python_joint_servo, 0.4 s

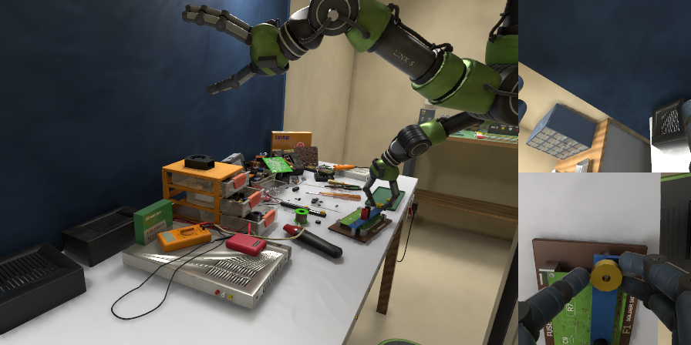R joints -26 -24 88 -36 -33 -125, 302 -152 59, -1 0 -100, -100 7 1, 25, tips 0 -21 146, 12 20 147, -12 21 147. L joints 35 -6 124 32 -75 7, 561 444 495, 93 35 -9, 12 -54 -83, 126, tips 0 75 145, 12 -74 147, -12 -74 147. Torso joints 833. Base. Camera 170 945 475, 45 -84 -30, -87 -49 3
right.servo_j([-0.452, -0.427, 1.539, -0.625, -0.581, -2.185])
right.gripper.move(0.025)
right.move_thumb(0.000, -0.021, 0.146)
right.move_index(0.012, 0.020, 0.147)
right.move_middle(-0.012, 0.021, 0.147)
left.servo_j([0.605, -0.103, 2.156, 0.561, -1.306, 0.118])
left.gripper.move(0.126)
left.move_thumb(0.000, 0.075, 0.145)
left.move_index(0.012, -0.074, 0.147)
left.move_middle(-0.012, -0.074, 0.147)
torso.move(0.833)
base.move(0.000, 0.000, 0.000)

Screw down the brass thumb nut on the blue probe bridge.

right.servo_j([-0.448, -0.430, 1.541, -0.623, -0.571, -2.185])
right.gripper.move(0.014)
right.move_thumb(0.000, -0.015, 0.146)
right.move_index(0.012, 0.015, 0.147)
right.move_middle(-0.012, 0.015, 0.147)
